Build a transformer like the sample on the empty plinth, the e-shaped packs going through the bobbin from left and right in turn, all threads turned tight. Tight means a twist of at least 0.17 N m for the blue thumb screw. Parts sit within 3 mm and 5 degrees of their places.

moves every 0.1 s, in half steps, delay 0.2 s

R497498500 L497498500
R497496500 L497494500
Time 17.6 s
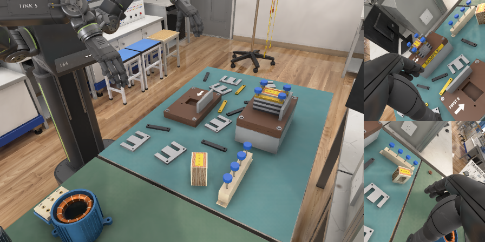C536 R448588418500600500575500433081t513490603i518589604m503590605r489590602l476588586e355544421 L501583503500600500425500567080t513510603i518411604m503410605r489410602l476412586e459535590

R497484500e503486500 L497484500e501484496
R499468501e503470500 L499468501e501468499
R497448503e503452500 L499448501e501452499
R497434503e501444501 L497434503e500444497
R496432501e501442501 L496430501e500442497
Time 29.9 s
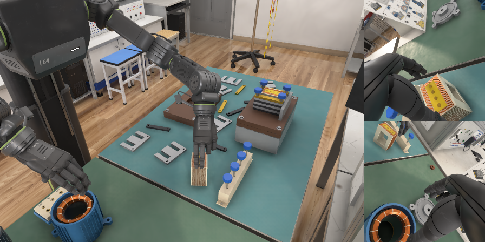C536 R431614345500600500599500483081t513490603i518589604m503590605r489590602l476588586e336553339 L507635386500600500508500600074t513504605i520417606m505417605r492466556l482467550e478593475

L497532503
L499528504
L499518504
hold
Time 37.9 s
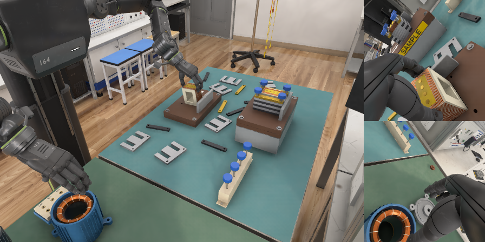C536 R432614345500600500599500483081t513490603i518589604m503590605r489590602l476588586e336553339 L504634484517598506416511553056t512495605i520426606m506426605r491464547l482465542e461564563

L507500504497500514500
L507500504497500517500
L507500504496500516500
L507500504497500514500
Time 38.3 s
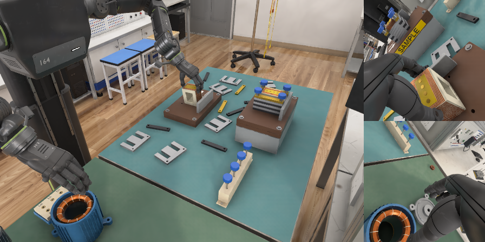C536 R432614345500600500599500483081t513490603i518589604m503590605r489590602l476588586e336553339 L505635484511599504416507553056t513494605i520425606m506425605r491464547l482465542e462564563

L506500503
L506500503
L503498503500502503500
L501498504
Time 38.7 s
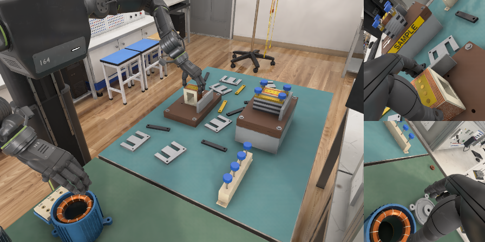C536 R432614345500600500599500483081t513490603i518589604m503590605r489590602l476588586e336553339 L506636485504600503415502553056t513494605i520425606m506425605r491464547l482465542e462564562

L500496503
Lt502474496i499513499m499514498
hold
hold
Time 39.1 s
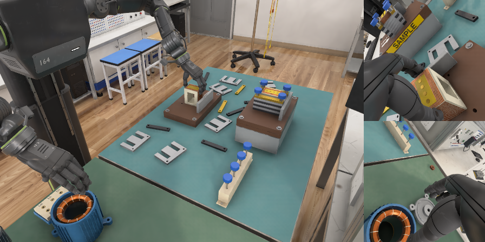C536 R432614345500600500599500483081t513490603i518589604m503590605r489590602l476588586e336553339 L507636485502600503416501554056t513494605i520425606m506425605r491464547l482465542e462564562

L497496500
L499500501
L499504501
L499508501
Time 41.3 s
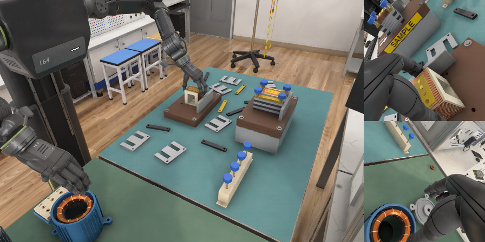C536 R431614345500600500599500483081t513490603i518589604m503590605r489590602l476588586e336553339 L507639485502600503416501554076t513505605i520416606m505417605r491465549l481466545e462566562

L499488501r500500502
L499480501l500500502
L499474501l500500501
L499464501r500500502
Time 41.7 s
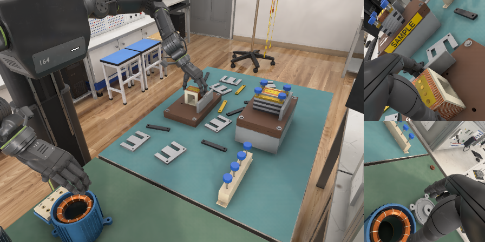C536 R431614345500600500599500483081t513490603i518589604m503590605r489590602l476588586e336553339 L507638485502600503416501554076t513505605i520417605m505416605r491466553l482467549e462565562

L499454501
L499450501
L499456501
L497468500
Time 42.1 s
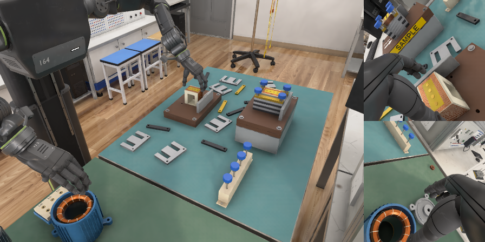C536 R431614345500600500599500483081t513490603i518589604m503590605r489590602l476588586e336553339 L507632485502600503416501554076t513505605i520416605m505416605r492466555l482467550e462561563

hold
hold
hold
hold
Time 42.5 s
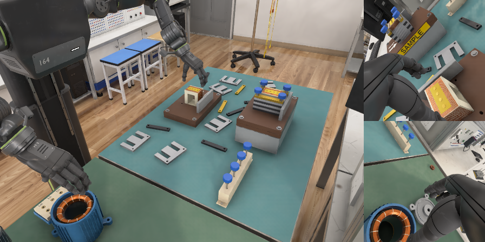C536 R431614345500600500599500483081t513490603i518589604m503590605r489590602l476588586e336553339 L507628485502600503416501554076t513505605i520416605m505416605r492466555l482467550e462557563

L499498501
Li499499500m500505500
Lt500502500i497497500m499524494
Lt500504499i495496499m499542476
Lt500504499i494496499m500538464
Lt500503499m501521466
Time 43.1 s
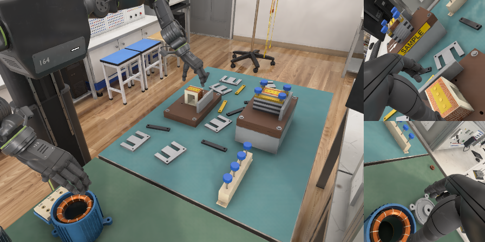C536 R431614345500600500599500483081t513490603i518589604m503590605r489590602l476588586e336553339 L507627485502600503416501554070t513507604i518414605m505433602r492466555l482467550e462556563

Lm501506483
Lm500502494
Lm500500496
L500500500t500493501i500503501m500500497
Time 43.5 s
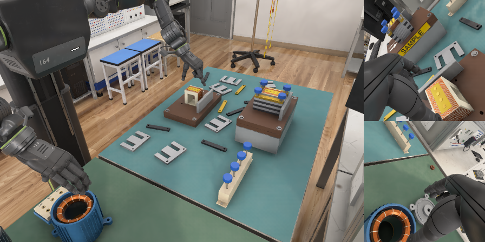C536 R431614345500600500599500483081t513490603i518589604m503590605r489590602l476588586e336553339 L507627485502600503416501554060t513510603i513411604m505463566r492466555l482467550e462556563

L510502496499504501500t500490498i500508501
L524506490499510501500t500487494i500511497
L550514479499520501500t500487487i500512491
L577522469497530500500t500489489i500512487
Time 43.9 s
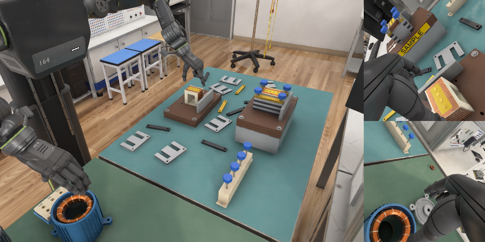C536 R431614345500600500599500483081t513490603i518589604m503590605r489590602l476588586e336553339 L508628485502600502416500554049t513502603i513417605m505463563r492466555l482467550e462557563

L601532460497540500500t500489492i500510490
L613538453497544500500t501491497i501510495
L606544454497544500500i501509499
L592548457497538500500t501496500i501505500
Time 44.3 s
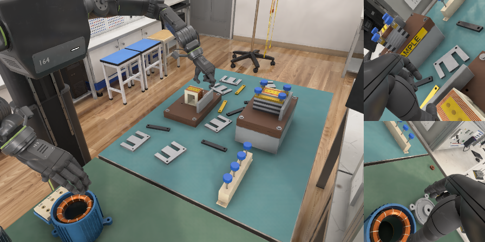C536 R431614345500600500599500483081t513490603i518589604m503590605r489590602l476588586e336553339 L520631480501600501426500567026t513487591i513433592m505463563r492466555l482467550e464570560

L572554465497532500500t500499500i501503500
L561562471497526500500i500501500
L552572476499522499500t500499500
L547578479500518500500t500500499i500502499
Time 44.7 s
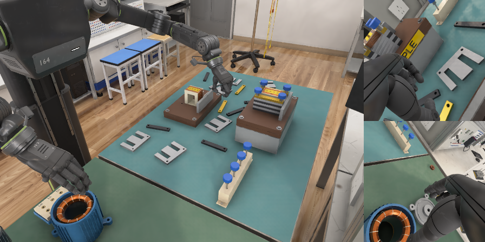C536 R432614345500600500599500483081t513490603i518589604m503590605r489590602l476588586e336553339 L534639473500600500441500581017t514482591i514440592m505463563r492466555l482467550e470586547

L535572485501514499500t500497499i501505498m500500498r500500499l500500499
L521558490t500499500i500500501m500500499r500500501l501500500
Li500498501m500500501r500500501
L503516500m500500501r500500501l500500501
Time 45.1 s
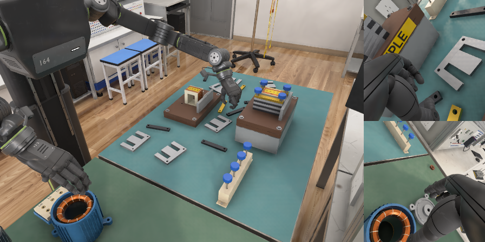C536 R432614345500600500599500483081t513490603i518589604m503590605r489590602l476588586e336553339 L542651470499600499450500587014t514481590i515443590m505463562r492466555l482467549e473593535

hold
hold
L499500501
hold
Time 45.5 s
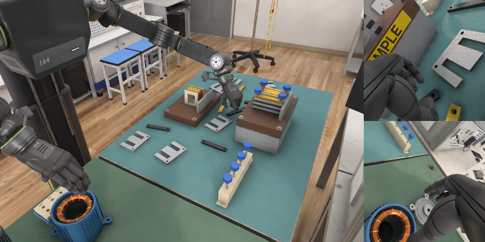C536 R431614345500600500599500483081t513490603i518589604m503590605r489590602l476588586e336553339 L543654470500600500451500587016t514480590i514440592m505463562r492466556l482467550e473595532

hold
L497506500500502500500
L496514501
L496524501
L496530501
L497528500
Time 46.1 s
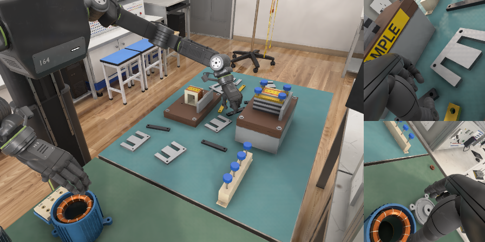C536 R431614345500600500599500483081t513490603i518589604m503590605r489590602l476588586e336553339 L542656470500600500451500587016t514480590i514440592m505463562r492466556l482467550e473596532

L499526501
hold
hold
hold
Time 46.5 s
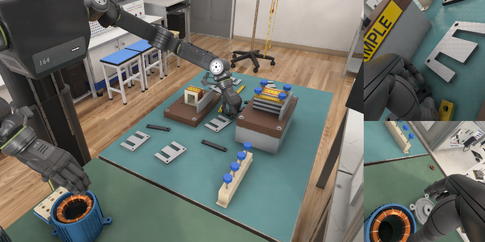C536 R431614345500600500599500483081t513490603i518589604m503590605r489590602l476588586e336553339 L542660470500600500451500587016t514480590i514440592m505463562r492466556l482467550e473598530

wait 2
Lt501497500i500502500
Lt501495500i500504501
hold
Li500504501
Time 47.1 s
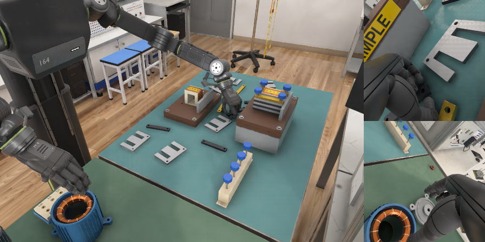C536 R431614345500600500599500483081t513490603i518589604m503590605r489590602l476588586e336553339 L542661470500600500451500587015t514480590i514441591m505463562r492466556l482467550e473598530

Li500504500
Lt500499500i501504500
Lt500498500i501504501
Lt500497500i501504501
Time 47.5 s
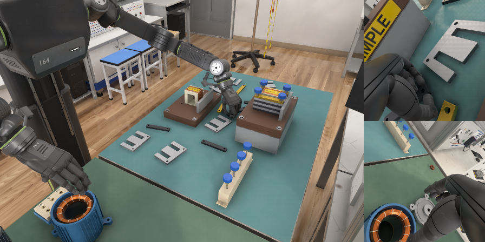C536 R431614345500600500599500483081t513490603i518589604m503590605r489590602l476588586e336553339 L542661469500600500451500587008t515475590i515446591m505463562r492466556l482467550e473598530

Lt500501500i499500500
Lt500494497i500506497m500500499r500500499l501500499
Lt501486493i502512493m500500497r500500497l501500498
Lt502482490i503516490
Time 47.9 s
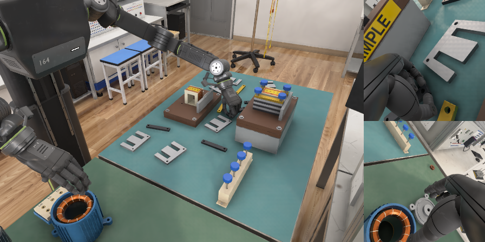C536 R431614345500600500599500483081t513490603i518589604m503590605r489590602l476588586e336553339 L542661470500600500451500587006t515475590i515449591m505463562r492466556l482467550e473598530

Lm500500497l501500498
Lt502481489i503518489m500500497r500500498l501500498
Lr500500498
L497494500m500500497r500500498l500500498
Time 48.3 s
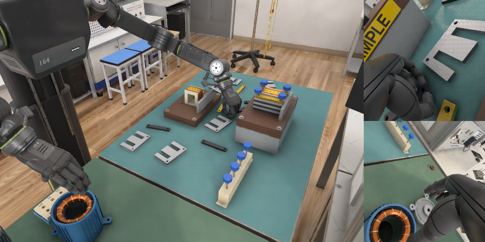C536 R431614345500600500599500483081t513490603i518589604m503590605r489590602l476588586e336553339 L542661470500600500451500587004t515473590i516449591m505463559r492466553l483467548e473598530

L499488501r500500498l500500498
L499478501
L499468501500502500500i503518488m500500498r500500498l500500498
L491460503500504500500
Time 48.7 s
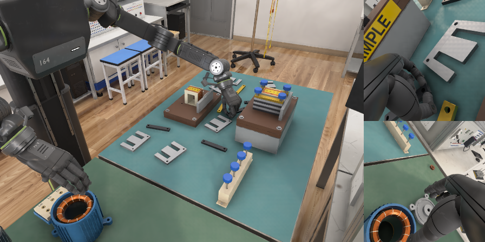C536 R432614345500600500599500483081t513490603i518589604m503590605r489590602l476588586e336553339 L542660470500600500451500587004t515473590i516449592m505463555r492466550l482467546e473598530

L482454504500510500500
L466444508501520499500m500499499r500499499l500499499
L452436511503528500500
L445434512504532499500
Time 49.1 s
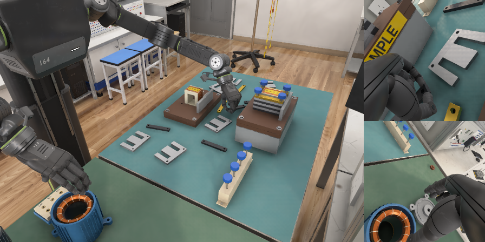C536 R431614345500600500599500483081t513490603i518589604m503590605r489590602l476588586e336553339 L541654470500600500454500589004t515473590i515449592m505463554r492466549l482467544e473596533

L445436512503530500500
L445446512503530500500r500499499l500499499
L443452514503532500500
L432452517504540499500e493458541
